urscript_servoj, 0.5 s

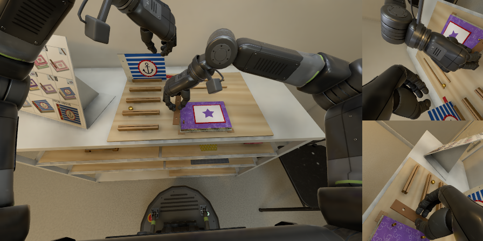R joints 103 35 -84 108 103 -61 -12, 432 -8 940, 1 0 -100, 11 99 0, 7, tips 16 37 123, 23 58 125, 6 60 125, -10 42 57, -22 41 52. L joints 105 27 -60 99 83 -86 -29, 520 40 1095, 55 15 -82, -3 99 16, 10, tips 15 -35 124, 21 -59 126, 4 -59 125, -12 -60 122, -28 -62 109. Torso joints 198. Base. Head -3 47. Camera 142 -4 1270, 57 -4 -82, -5 -100 1
servoj([1.7933, 0.6131, -1.4592, 1.8904, 1.7941, -1.0639, -0.2007]) # right
rq_move(236) # right
set_thumb([0.016, 0.037, 0.123]) # right
set_index([0.023, 0.058, 0.125]) # right
set_middle([0.006, 0.060, 0.125]) # right
set_ring([-0.010, 0.042, 0.057]) # right
set_little([-0.022, 0.041, 0.052]) # right
servoj([1.8395, 0.4745, -1.0399, 1.7349, 1.4480, -1.4934, -0.5113]) # left
rq_move(230) # left
set_thumb([0.015, -0.035, 0.124]) # left
set_index([0.021, -0.059, 0.126]) # left
set_middle([0.004, -0.059, 0.125]) # left
set_ring([-0.012, -0.060, 0.122]) # left
set_little([-0.028, -0.062, 0.109]) # left
set_torso([0.198])
set_base([0.000, 0.000, 0.0000])
set_head([-0.0541, 0.8206])

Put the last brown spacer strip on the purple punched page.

servoj([1.7499, 0.6599, -1.4399, 1.8690, 1.8575, -1.1121, -0.3759]) # right
rq_move(255) # right
set_thumb([0.016, 0.040, 0.122]) # right
set_middle([0.006, 0.057, 0.124]) # right
set_ring([-0.011, 0.042, 0.058]) # right
set_little([-0.021, 0.041, 0.052]) # right
servoj([1.8405, 0.4741, -1.0396, 1.7347, 1.4483, -1.4941, -0.5110]) # left
rq_move(229) # left
set_index([0.021, -0.059, 0.125]) # left
set_base([0.000, 0.000, 0.0001])
